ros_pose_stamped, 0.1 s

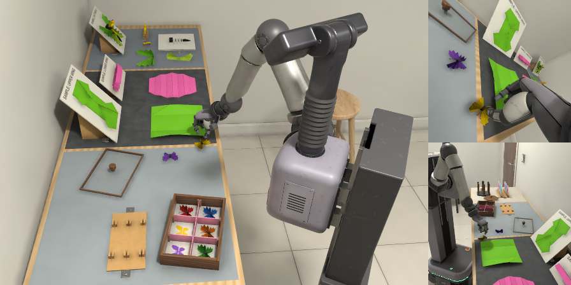R 461 -282 50, 6 -1 -100, 97 -23 6, 11, tips 13 23 104, 12 56 105, 6 37 62, -8 34 55. Base. Camera -53 826 982, 30 -72 -62, -91 -41 3
pose: {position: {x: 0.4612, y: -0.2820, z: 0.0500}, orientation: {x: 0.785, y: 0.619, z: 0.021, w: 0.025}}
gripper: {position: 0.0111}
thumb: {thumb_x: 0.0126, thumb_y: 0.0226, thumb_z: 0.1044}
index: {index_x: 0.0124, index_y: 0.0558, index_z: 0.1052}
middle: {middle_x: 0.0057, middle_y: 0.0367, middle_z: 0.0624}
ring: {ring_x: -0.0083, ring_y: 0.0339, ring_z: 0.0552}
base: {forward: 0.0000, left: 0.0000, turn_left: 0.000}

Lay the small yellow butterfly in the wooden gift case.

pose: {position: {x: 0.4620, y: -0.2821, z: 0.0392}, orientation: {x: 0.785, y: 0.619, z: 0.021, w: 0.025}}
gripper: {position: 0.0109}
thumb: {thumb_x: 0.0128, thumb_y: 0.0229, thumb_z: 0.1044}
index: {index_x: 0.0122, index_y: 0.0560, index_z: 0.1052}
middle: {middle_x: 0.0056, middle_y: 0.0367, middle_z: 0.0625}
ring: {ring_x: -0.0083, ring_y: 0.0339, ring_z: 0.0553}
base: {forward: 0.0000, left: -0.0001, turn_left: 0.000}
